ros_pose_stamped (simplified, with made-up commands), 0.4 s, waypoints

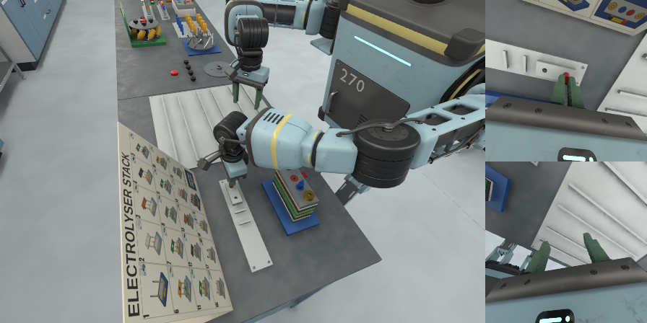R 381 -198 182, 1 1 -100, 60 -80 0, 65. L 522 -23 48, -1 0 -100, -13 -99 0, 7. Base. Camera 713 333 619, -35 -54 -76, -88 48 6
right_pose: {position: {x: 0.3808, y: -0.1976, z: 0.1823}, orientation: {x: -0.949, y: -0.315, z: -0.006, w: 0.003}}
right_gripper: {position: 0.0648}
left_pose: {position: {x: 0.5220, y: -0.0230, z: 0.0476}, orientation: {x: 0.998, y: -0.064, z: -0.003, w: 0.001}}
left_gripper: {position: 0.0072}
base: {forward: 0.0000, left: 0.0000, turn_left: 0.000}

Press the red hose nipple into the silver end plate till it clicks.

left_pose: {position: {x: 0.5219, y: -0.0231, z: 0.0536}, orientation: {x: 0.998, y: -0.064, z: -0.003, w: 0.001}}
left_gripper: {position: 0.0003}
base: {forward: 0.0000, left: -0.0002, turn_left: 0.000}
